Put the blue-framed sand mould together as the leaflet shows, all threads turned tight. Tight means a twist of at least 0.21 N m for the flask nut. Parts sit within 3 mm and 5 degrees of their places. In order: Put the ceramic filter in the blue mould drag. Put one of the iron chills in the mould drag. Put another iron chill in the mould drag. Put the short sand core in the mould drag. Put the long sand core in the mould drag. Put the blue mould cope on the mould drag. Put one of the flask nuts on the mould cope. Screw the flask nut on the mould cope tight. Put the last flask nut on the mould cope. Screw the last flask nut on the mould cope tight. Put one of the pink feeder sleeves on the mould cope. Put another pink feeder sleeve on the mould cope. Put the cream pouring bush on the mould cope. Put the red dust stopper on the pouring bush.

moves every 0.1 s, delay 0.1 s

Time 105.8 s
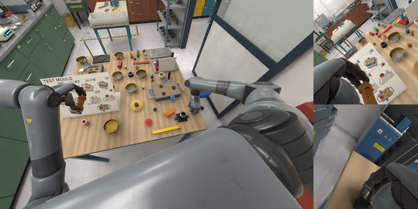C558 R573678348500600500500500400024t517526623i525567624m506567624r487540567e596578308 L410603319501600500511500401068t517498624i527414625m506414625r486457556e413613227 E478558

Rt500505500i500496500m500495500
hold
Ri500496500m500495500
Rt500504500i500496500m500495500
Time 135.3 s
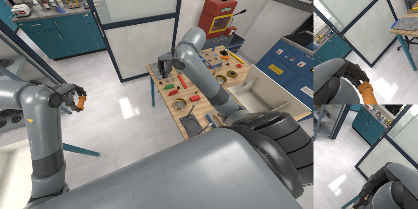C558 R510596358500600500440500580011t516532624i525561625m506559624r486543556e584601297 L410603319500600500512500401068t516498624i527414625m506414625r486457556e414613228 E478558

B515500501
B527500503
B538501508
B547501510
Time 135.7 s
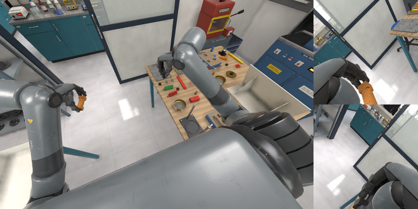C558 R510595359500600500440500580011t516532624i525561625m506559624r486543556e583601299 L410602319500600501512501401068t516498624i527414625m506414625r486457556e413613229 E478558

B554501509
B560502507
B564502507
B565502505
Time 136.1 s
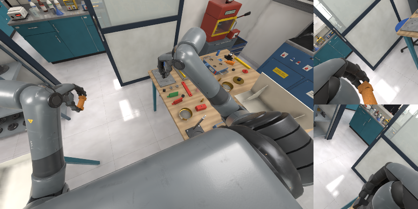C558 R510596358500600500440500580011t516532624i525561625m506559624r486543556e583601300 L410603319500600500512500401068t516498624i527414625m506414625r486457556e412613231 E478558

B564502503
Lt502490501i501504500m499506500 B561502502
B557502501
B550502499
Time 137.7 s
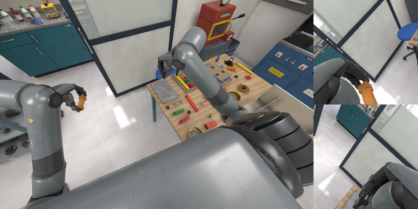C559 R511596358500600499440501580011t516532624i525561625m506559624r486543556e587601294 L411603319500600500512500401068t517498624i527414625m506414625r486457556e414613229 E478558

Li501504500m499506500 B500501427
R501499499 Li501504500 B500501423
Li501504500m499506499 B500501420
Li501504500m499506499 B501501420
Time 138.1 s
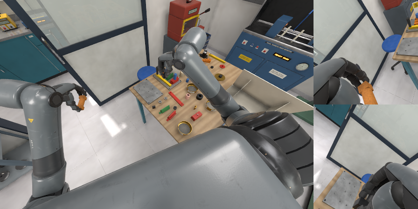C558 R511596358500600500440500580011t516532624i525561625m506559624r486543556e587601294 L411603319500600500512500401068t517498624i527414625m506414625r486457556e414613231 E478558

L501500500i501504500m499506499 B501501420
Li501504500m499505499 B500502422
Li501504500m499505499 B500502425
L500499498i501504500m499505499 B501502432
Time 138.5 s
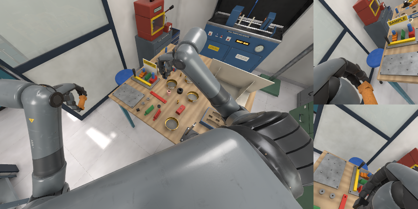C559 R511596358500600499440500580011t516532624i525561625m506559624r486543556e587601294 L411603319500600500512500401068t517498624i527414625m506414625r486457556e414613230 E478558

Li501504500m499505500 B501502438
Li501504500m499505500 B501502445
Li501504500m499506500 B501502454
L499500499i501504500m499506499 B501502463
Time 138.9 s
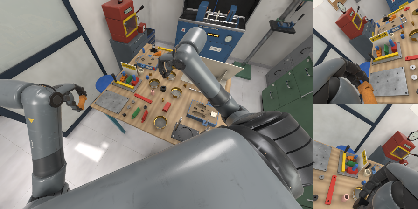C558 R511596358500600500440500580011t516532624i525561625m506559624r486543556e586601295 L411603319500600500512500401068t517498624i527414625m506414625r486457556e414613229 E478558

R499499499 Li501505500m499506499 B500502473
Li501505500m499506499 B500502484
R498499499 L499499498i501504500m499505499
Lt500489500i501504500m499505499
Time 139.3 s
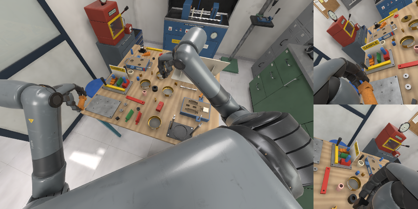C558 R511596358500600500440500580011t516532624i525561625m506559624r486543556e584601297 L410603319500600500512500401068t517498624i527414625m506414625r486457556e413613227 E478558

Li501504500
Li501504500m499506500
Li501505500m499506500
R501500500 Li501505500
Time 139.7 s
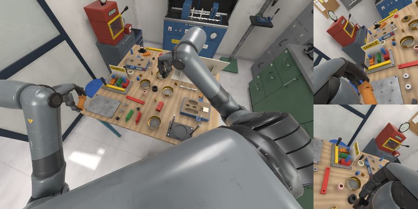C558 R511596358500600500440500580011t516532624i525561625m506559624r486543556e585601297 L410603319500600500512500401068t517498624i527413625m506414625r486457556e414613227 E478558

Li501505500m499506499
Li501505500m499506499
Li501505500m499506499
Li501504500m499506499
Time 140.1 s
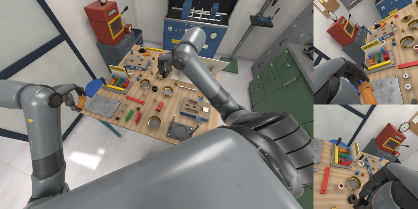C558 R510596358500600500440500580011t516532624i525561625m506559624r486543556e584601297 L410603319500600500512500401068t517498624i527414625m506414625r486457556e414613227 E478558

Li501504500m499506499 B500500500 E501499
Li501504500 E505490
Li501504500 E509480
Li501504500 E509478
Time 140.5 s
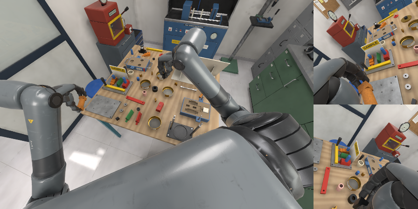C558 R511596358500600500441500581011t516532624i525561625m506559624r486543556e585601296 L411603319500600500511500401068t517498624i527414625m506414625r486457556e414613228 E479558

Li501504500
Li501504500
Li501504500
Li501504500
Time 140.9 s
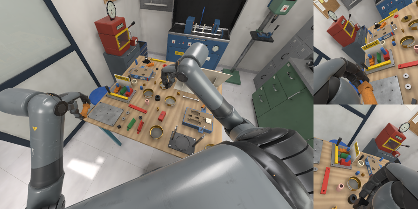C554 R515597356500600500443500582011t516532624i525561625m506559624r486543556e587603292 L414605321500600500508500400068t517498624i527414625m506414625r486457556e414615229 E480554

Li501505500
Li501505500
Li501504500
R503502500500497500500 Li501504501m499506500
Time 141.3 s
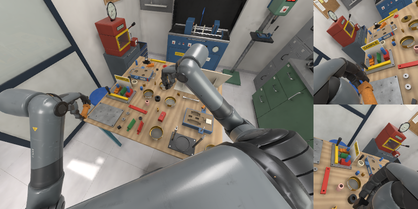C554 R515597356500600500443500582011t516532624i525561625m506559624r486543556e586603292 L413604321500600500508500400068t517498624i527414625m506414625r486457556e413615229 E480554

R508507500500493500500 Li501504501m499506500
R516514499500487500500 Li501505500
R523522498500480500500 Li501505499m499506499
R528526498500475500500 Li501505499m499506499
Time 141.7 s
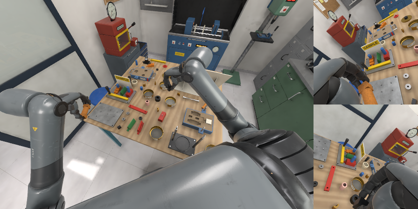C554 R521603356500600499428501570011t516532624i525561625m506559624r486543556e591603286 L414605321500600500508500400068t517498624i527414625m506414625r486457556e414615229 E480554

R531528499500473500500 Li501504500m499506499
R531529500501473500500i500495498m500494498 Li501504500m499506499
R531530500501472500500 Li501504500m499506499
R531530499500472500500 Li501505500m499506499
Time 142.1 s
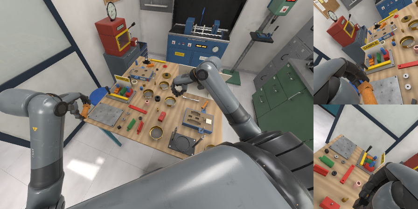C554 R534616356500600500406500535011t516532624i525561624m506560625r486543556e597602278 L413604321500600500508500400068t517498624i527414624m506414625r486457556e413615229 E480554

R531529499500472500500 Li501505501m499506500
R531529499500472500500 Li501504501m499506500
R531529499500472500500 Li501505500m499506499
R530529499501472500500 Li501505500m499506499
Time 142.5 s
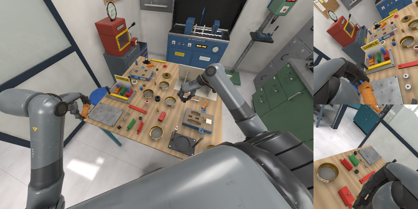C554 R548629355499600499400499494011t516532624i525561624m506560625r486543556e600599278 L413604321500600500508500400068t517498624i527414625m506414625r486457556e413615229 E480554

R530530499501472499500 Li501505500
R531530499500472499500 Li501504500m499506499
R530529499500472500500e504486517 Li501504500m499506500
R530529499501472500500e505483517 Li501504500m499506500
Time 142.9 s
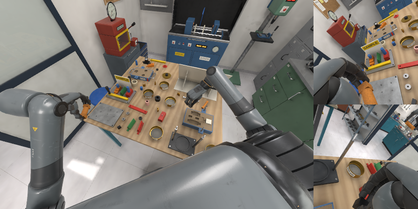C554 R561643354499600499412499453011t516532624i525561624m506560625r486543556e602594284 L414604321500600500508500400068t517498624i527414625m506414625r486457556e413615229 E480554

R531529499501472500500e504481519 Li501504500m499506499
R530530499501472500500e502481520 Li501505500m499506499
R530529499501472499500e498487520 Li501505500m499506499
R530530499501472499500e493495517 Li501504500m499506499
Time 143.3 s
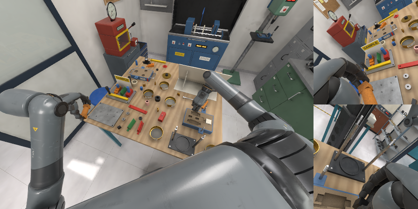C554 R575656354500600500439499421011t516532624i525561624m506560625r486543556e602587292 L413605321500600500508500400068t517498624i527414625m506414625r486457556e413615229 E480554

R528531499501474500500 Li501504500m499506499
R521530499500481500500 Li501504500m499506499
R510527499500490499500 Li501504500m499506499
R502519500 Li501505500m499506499
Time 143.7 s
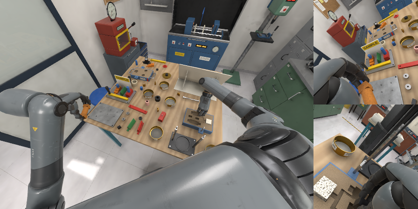C554 R584669353500600499463499407011t516532624i525561624m506560625r486543556e597589297 L413604321500600500508500400068t517498624i527414625m506414625r486457556e413615229 E480554

R499508500 Li501505500m499506500
R499501499501500500500 Li501504500m499506500
Li501504500m499506499
Li501504500m499506499
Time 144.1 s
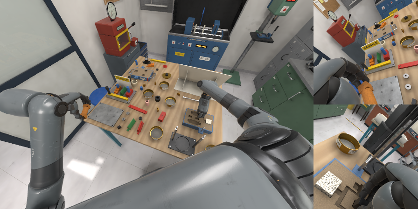C554 R585671353500600500464500407011t516532624i525561624m506560625r486543556e596590297 L414605321500600500508500400068t517498624i527414625m506414625r486457556e413615229 E480554

R498502499 Li501505500m499506499
R496508497500502500500 Li501505500m499506499
R494511495 Li501504500m499506499
R495509496501501500500 Li501504500m499506499
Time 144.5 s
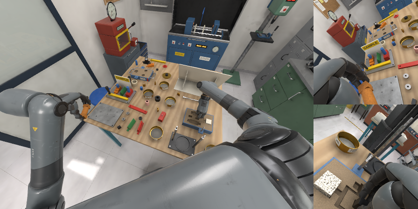C554 R583674352500600500462500407011t516532624i525561624m506560625r486543556e596591297 L413605321500600500508500400068t517498624i527414625m506414625r486457556e413615229 E480554

R496506497t502511497m500493497 Li501504500m499506499
R497505498 Li501504500m499506499
R497504498 Li501504500m499506500
R497503499 Li501505500m499506500
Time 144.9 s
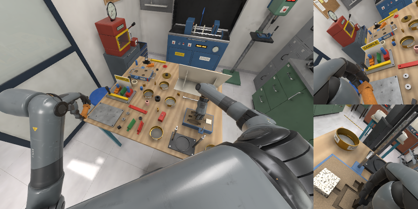C554 R581676351500600501462501408011t517532624i525561624m506559625r486543556e595592296 L413604321500600500508500400068t517498624i527414625m506414625r486457556e413615229 E480554

R499503499 Li501505500m499506499
R500504499 Li501505500m499506499
R500504500 Li501504500m499506499
Li501504500m499506499
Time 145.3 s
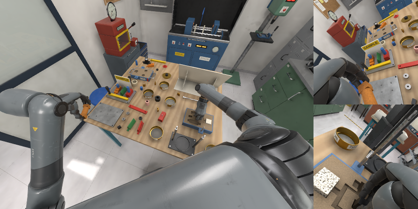C553 R581677352500600501462501407011t517532624i525561624m506559624r486543556e595593297 L414605321500600500508500400068t517498624i527414625m506414625r486457556e414615230 E480554

Li501504500m499506499
Li501504500m499506499
Li501504500m499506499
R501503500 Li501505500m499506499
R502502501 Lt501490501i501505500m499506500
